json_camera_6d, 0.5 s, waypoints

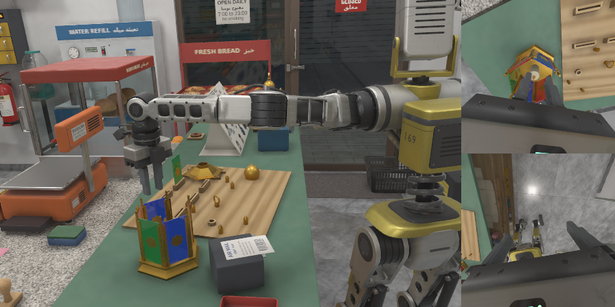R 660 -345 1398, 5 94 34, 98 -11 15, 110. L -197 86 979, 4 94 34, 64 -29 71, 28. Base. Camera 603, -5 -94 -34
{"right": {"position": [0.660, -0.345, 1.398], "rotation": [-0.182, -0.329, 0.927, 0.982, -0.108, 0.155], "gripper": 0.110}, "left": {"position": [-0.197, 0.086, 0.979], "rotation": [-0.765, -0.191, 0.615, 0.643, -0.289, 0.709], "gripper": 0.028}, "base": [0.000, 0.000, 0.000]}

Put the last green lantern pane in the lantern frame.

{"right": {"position": [0.660, -0.345, 1.398], "rotation": [-0.182, -0.329, 0.927, 0.982, -0.107, 0.155], "gripper": 0.110}, "left": {"position": [-0.196, 0.033, 1.154], "rotation": [-0.333, -0.310, 0.891, 0.942, -0.152, 0.300], "gripper": 0.028}, "base": [0.000, 0.000, 0.000]}
